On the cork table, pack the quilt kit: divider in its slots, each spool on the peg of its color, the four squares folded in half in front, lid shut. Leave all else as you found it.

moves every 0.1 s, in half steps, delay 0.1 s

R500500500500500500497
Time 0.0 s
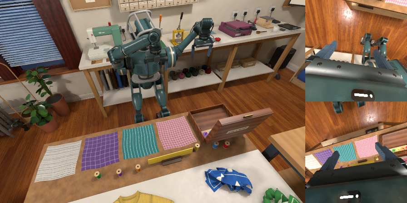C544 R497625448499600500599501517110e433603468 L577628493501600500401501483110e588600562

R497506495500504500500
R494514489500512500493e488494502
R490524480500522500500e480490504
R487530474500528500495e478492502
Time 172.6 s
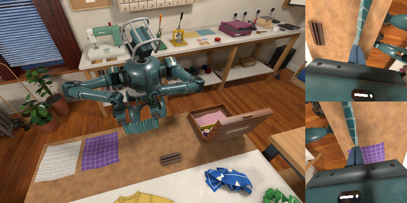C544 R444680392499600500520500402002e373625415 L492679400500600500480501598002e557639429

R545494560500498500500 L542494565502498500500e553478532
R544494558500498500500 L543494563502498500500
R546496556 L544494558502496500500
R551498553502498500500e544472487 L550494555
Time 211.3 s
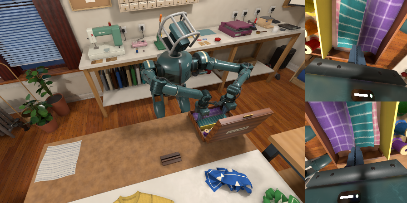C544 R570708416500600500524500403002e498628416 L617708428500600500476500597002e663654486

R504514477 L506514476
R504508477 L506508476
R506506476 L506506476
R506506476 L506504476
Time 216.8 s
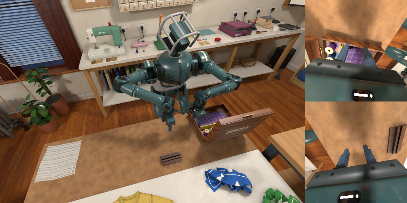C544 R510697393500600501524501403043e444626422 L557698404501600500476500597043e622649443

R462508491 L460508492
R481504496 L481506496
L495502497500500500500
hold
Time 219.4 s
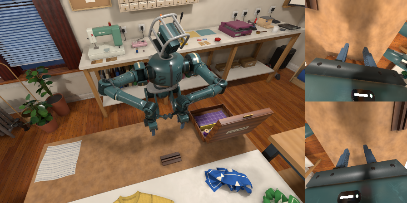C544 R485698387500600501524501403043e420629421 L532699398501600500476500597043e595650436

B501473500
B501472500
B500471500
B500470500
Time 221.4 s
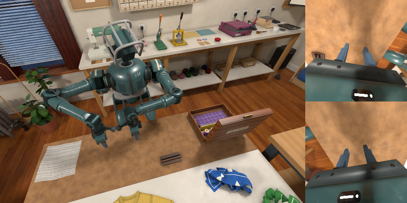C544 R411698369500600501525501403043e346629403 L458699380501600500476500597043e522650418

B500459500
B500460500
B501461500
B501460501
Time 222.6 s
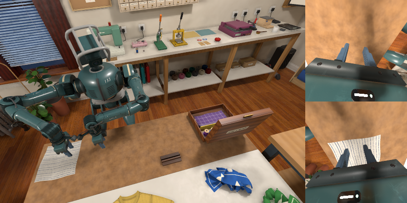C544 R361698357500600501525501403043e296629391 L408699368501600500476500597043e471650406

B500466500
B500467500
B500468500
B501470500
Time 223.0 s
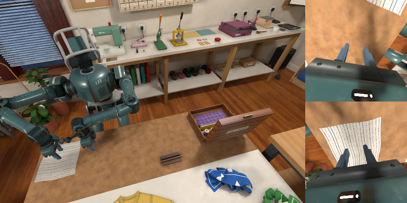C544 R346698353500600501525501403043e281629387 L393699364501600500476500597043e457650402

B501471500
B500473500
B500474500
B500475500
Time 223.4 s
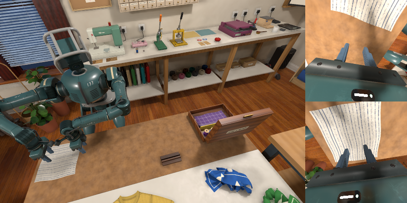C544 R334698350500600501525501403043e269629384 L381699361501600500476500597043e444650399

B500476500
B500478500
B500479500
B500481500
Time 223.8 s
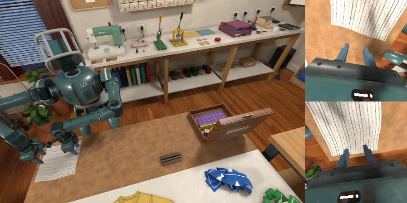C544 R324698347500600501525501403043e258629382 L371699359501600500476500597043e434650397

B500483500
B500485500
B500486500
B500488500
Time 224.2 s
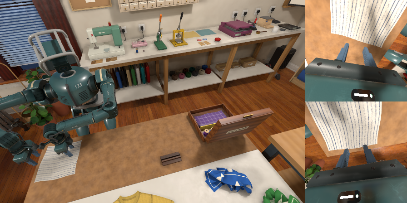C544 R316698346500600501525501403043e251629380 L363699357501600500476500597043e426650395

B500490500
B500491501
B500493500
B500495500
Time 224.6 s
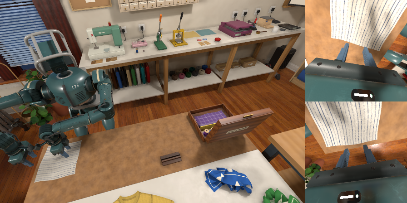C544 R312698345500600501525501403043e246629379 L359699356501600500476500597043e422650394

B500497500
hold
hold
R501510504 L502510502
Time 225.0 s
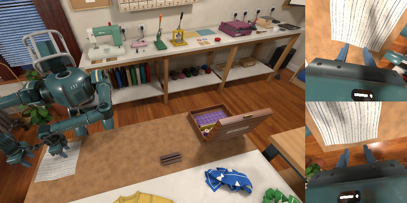C544 R310698344500600501525501403043e245629378 L357699356501600500476500597043e420650393

R502522508500502500500 L503520504500502500500
R502534512500504500500 L504532507500504500500
R503540516500504500500 L504540509500504500500
R504544518500504500500 L506544509500504500500
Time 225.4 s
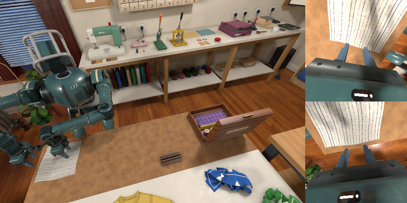C544 R311703346500600501523501403043e245630378 L358703356501600500477500597043e421652394

R504544518498506500500 L505542507500506500500
R504544518 L504542509500506500500
R503540514500504500500 L504538507
R502530508 L503530504500502500500
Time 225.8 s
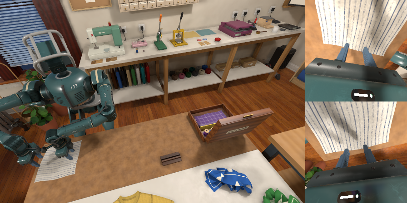C544 R311712350500600500520500402043e245634377 L359712358501600500481500598043e423657395

R500518502 L502518500
R500512502 L500512500
R500510500 L500510500
R500508500 L500510500
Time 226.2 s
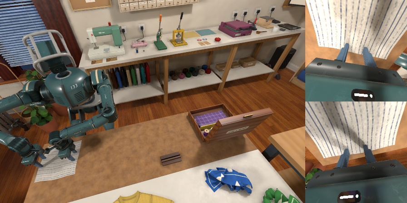C544 R311717351500600500519500402043e246636376 L359717359501600500482500598043e424660395

R500506498 L500508500
hold
R500506500
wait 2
R500506500500500500490 L500506500500500500490
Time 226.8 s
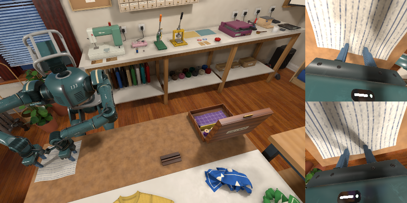C544 R311718351500600500519500402043e246637376 L359718359501600500482500598043e424660395

R500506500500500500490 L500506500500500500490
R500506498498500500490 L500506500500500500490
R500506498498500500490 L502506500500500500490
R500506498500500500490 L502506498500500500490
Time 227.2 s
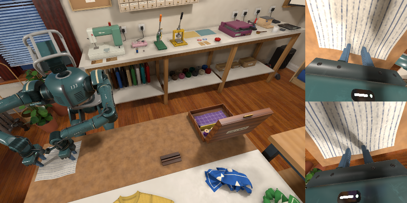C544 R312718351499600500519500402029e246637376 L359718359500600500482500598029e424661395

R499506496500500500490 L502506498500500498490
R499506496500500500490 L502506498500500498490
R500506498500500500492 L502506500500500500492
R500506498498500500493 L502506498500498500493
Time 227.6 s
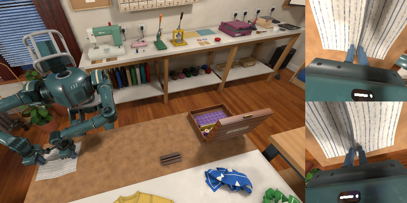C544 R312718351500600500519500402011e246637376 L359718359500600500482500598010e424661395

Re502494500
R498506498500500500495 L502506500500500498495
hold
R500506498
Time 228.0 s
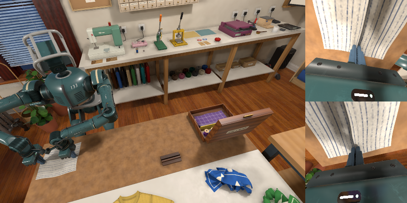C544 R312718351500600500519500402002e246636376 L359718359500600500482501598002e424661395

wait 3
R500498498 L502498500
R500490498 L502490500
R500476500 L500476500
R498468500 L500466500
R498466500 L500466500
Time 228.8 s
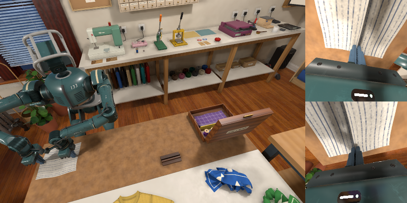C544 R312715351500600500519500402002e246635376 L359715359501600500482501598002e424659395

R500464500 L500466500502500500500e500478498
R500456502 L500456500e500474498
R500450500 L500450500e500468498
R500448500 L500448500e500470498
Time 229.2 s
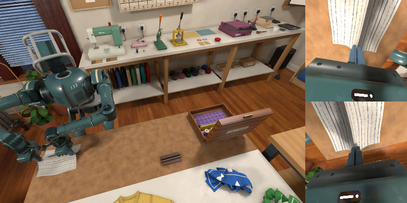C544 R312707351500600500519500402002e244632378 L359707359501600500482500598002e424655395

R500444500 L500444500
R500444500e498472511 L498444500
R500444502 L498444500
R503446504 L501446504
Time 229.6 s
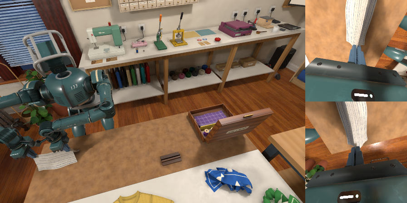C544 R312695351500600500519500402002e244627380 L359695359501600500482500598002e423648394

R506448509 L506448509
R516454521 L514452522e520472510
R525460536 L524460536500498500500e536460519
R534474546500498500500 L532474549e548466525
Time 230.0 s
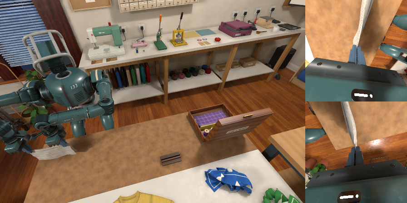C544 R313683353500600500519500402002e244622382 L360683361501600500482500598002e425642395

R537488554 L538488558502498500500e552488526
R540494557502498500500 L540492559502498500500e553494528
R542494559502496500500 L541492561502498500500e553498530
R542494557 L541492561502496500500
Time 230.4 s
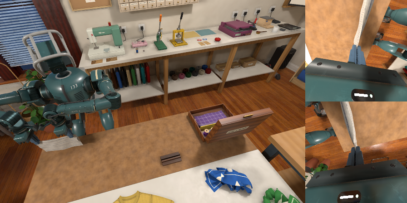C544 R321679365499600500520500402002e248618381 L368679373501600500480500598002e436637401

R542494555 L540494559
R545496554500498500500 L544496557
R549498551 L547496554502498500500
R553498549500498498500e554474493 L553496551
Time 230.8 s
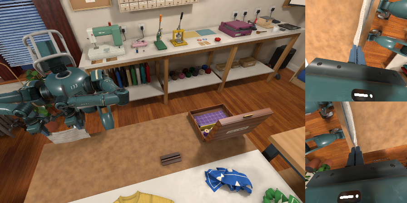C544 R330678377499600500522500402002e256613379 L377678387501600500478500598002e446637409

R553500542e556476495 L556498544
R558500537e564480491 L556500538
R562502533e567486491 L558502533
R561504531e570488494 L563504530
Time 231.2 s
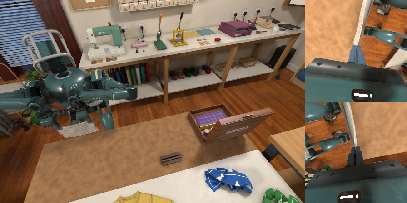C544 R342678387500600499523499403002e269608378 L389677397501600501477499597002e457639420

R563504528e571490498 L565504528
R564504526502500500500e571494500 L564502526
R564504526 L564504526
R562504526 L564504526
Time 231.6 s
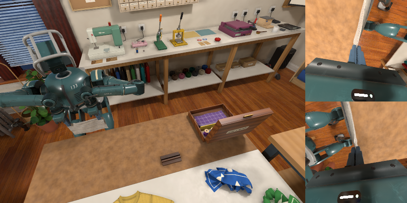C544 R356679393499600500523500403002e285606377 L403678403501600501477499597002e467642434

R560504525 L560502525
R549504521 L549502521
R536504515 L535502513
R518502507 L518502507
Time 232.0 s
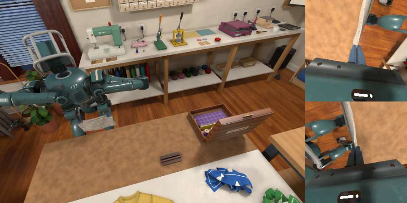C544 R369680398499600500523500403002e299606378 L415679409501600501477499597002e473645450

hold
L500500500
L500500500500498500500
hold
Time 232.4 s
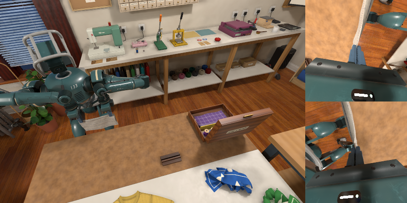C544 R371680399500600500523500403002e301606379 L418679410501600501478499597002e473645453

hold
hold
hold
hold
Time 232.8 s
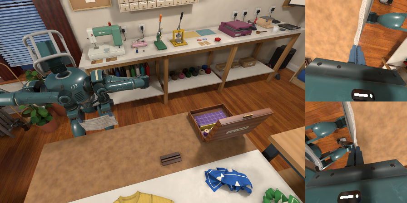C544 R371680399500600500523500403002e301606379 L418679410501600501477499597002e474645453

hold
hold
B500502500
B500505500
B500507500
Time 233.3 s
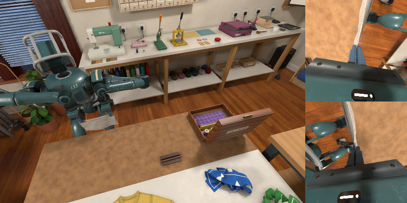C544 R371680399500600500523500403002e301606379 L418679410501600501477499597002e474645453

B500508500
B500510500
B500511500
B500513500
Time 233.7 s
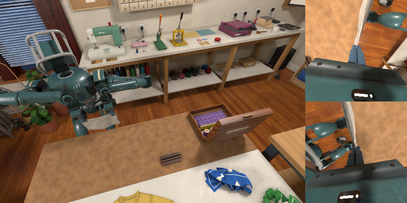C544 R375680400500600500523500403002e305606380 L422679411501600501477499597002e477645454

B500515500
B499517500
B499518500
B500520500
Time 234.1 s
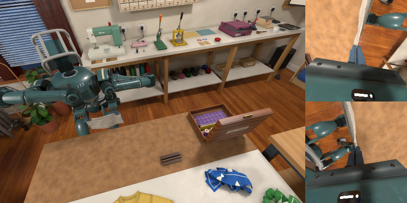C544 R382680402500600500523500403002e311606381 L429679413501600501477499597002e484645456

B500522499
B500523499
B500524500
B500526500
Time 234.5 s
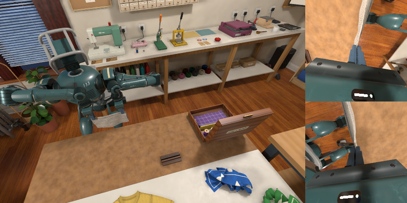C544 R391680404500600500523500403002e320606384 L438679415501600501477499597002e493645458

B499527500
B499529500
B500530500
B500531500
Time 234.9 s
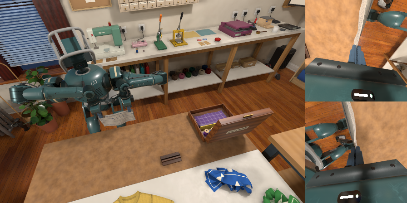C544 R403680408500600500523500403002e332606387 L450679418501600501477499597002e504645461

B500532500
B499533499
B499535499
B500535500
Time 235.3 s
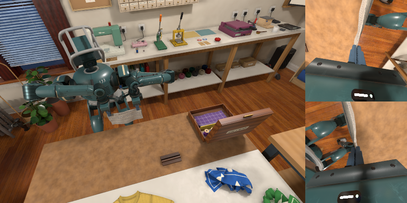C544 R417680411500600500523500403002e345606390 L464679421501600501477499597002e518645464

B500536500
B500537500
B499537500
B499539500
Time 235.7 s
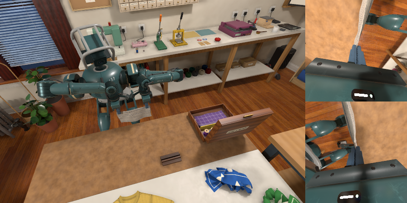C544 R432680415500600500523500403002e361606394 L479679425501600501477499597002e533645468

B499539499
B500539499
B500539500
B500540500
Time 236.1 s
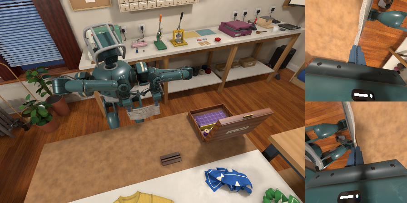C544 R449680419500600500522500403002e377606398 L496679429501600501477499597002e550645472

L502500500 B499540500
B499540499
B499541499
L500500500 B500540500
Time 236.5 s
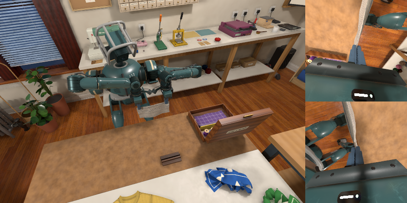C544 R466680423500600500522500402002e394606403 L513679433501600501477499597002e567645476

B500540500
B500540500
B499540500
B499539500
